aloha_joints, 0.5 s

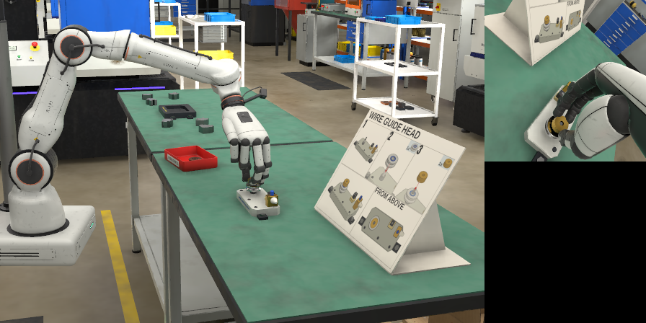R joints -7 15 93 -61 76 66, 669 -46 68, 1 0 -100, 43 -90 0, 14, tips 9 48 174, 36 83 177, 10 84 177, -15 61 80, -31 59 72. Torso joints 358. Base. Camera 636 -1826 620, 0 96 -27, 100 0 0
[-0.122, 0.265, 1.620, -1.057, 1.320, 1.145, 0.10, 0.009, 0.048, 0.174, 0.036, 0.083, 0.177, 0.010, 0.084, 0.177, -0.015, 0.061, 0.080, -0.031, 0.059, 0.072, 0.358, 0.000, 0.000, 0.000]

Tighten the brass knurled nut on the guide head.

[-0.130, 0.294, 1.577, -1.075, 1.388, 1.153, 0.00, 0.016, 0.057, 0.172, 0.034, 0.078, 0.176, 0.009, 0.079, 0.175, -0.015, 0.060, 0.080, -0.030, 0.059, 0.072, 0.358, 0.000, 0.000, 0.000]
